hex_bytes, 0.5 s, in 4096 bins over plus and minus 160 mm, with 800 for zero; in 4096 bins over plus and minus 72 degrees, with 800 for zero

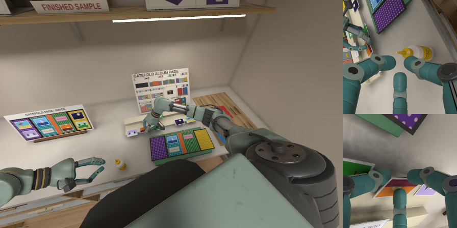R -162 648 426, -45 88 -13, -85 -47 -25, 22, tips 0 -21 145, 16 9 144, -15 9 144. L -301 508 155, 60 67 44, 24 37 -90, 14, tips 0 15 147, 13 -7 147, -14 -7 147. Base. Head -29 49. Camera 685, 0 75 66, 100 0 0

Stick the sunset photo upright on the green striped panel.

8008117D8800800800DB880080280B8018048087F480D80C800800800800800800E6B800800800800800800800800800800800800800800
